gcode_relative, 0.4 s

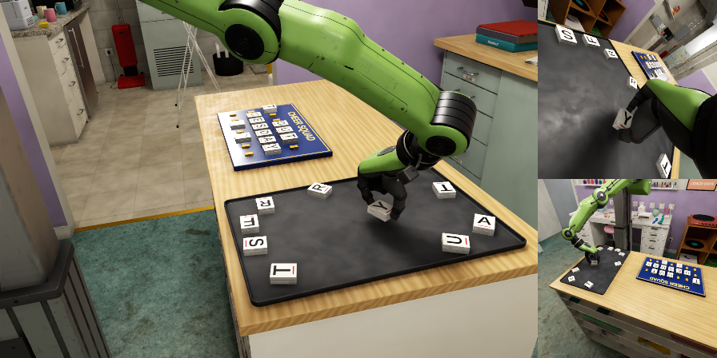R -65 -644 924, 11 -16 -98, 90 44 3, 21, tips 15 21 124, 15 71 125, 6 43 68, -10 40 60. Base. Camera -658 -337 1344, 86 -16 -48, -22 -97 -7

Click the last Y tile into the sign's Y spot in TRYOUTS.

G91 G1 X55.6 Y-70.4 Z9.9 A-8.9 B2.0 C-4.1 S6.5
M100 (thumb) 0.0 -1.0 0.5
M100 (index) 0.0 1.0 0.5
M100 (middle) 0.0 1.1 -2.8
M100 (ring) 0.0 1.0 -1.7
